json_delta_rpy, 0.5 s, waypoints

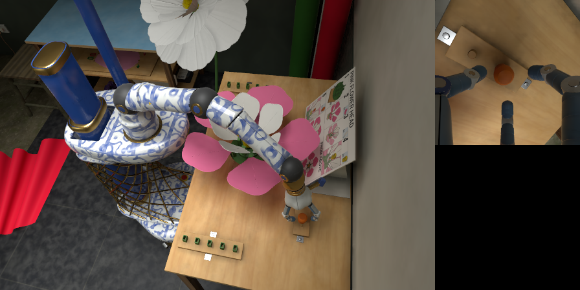R 716 -228 836, 25 -10 -96, 8 -99 12, 61, tips 0 -39 147, 34 19 147, -33 19 147. Base. Camera 635 -702 1933, -21 53 -82, 97 21 -11

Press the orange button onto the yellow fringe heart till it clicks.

{"arm": {"position": {"x": 0.8, "y": 0.2, "z": -19.5}, "rotation": {"roll": 0.0, "pitch": 0.0, "yaw": -0.5}, "grip": 0.34, "thumb": {"thumb_x": 0.0, "thumb_y": 6.5, "thumb_z": 0.0}, "index": {"index_x": -6.1, "index_y": -3.1, "index_z": 0.0}, "middle": {"middle_x": 6.0, "middle_y": -3.1, "middle_z": 0.0}}, "base": {"forward": 0.0, "left": 0.1, "turn_left": 0.0}}
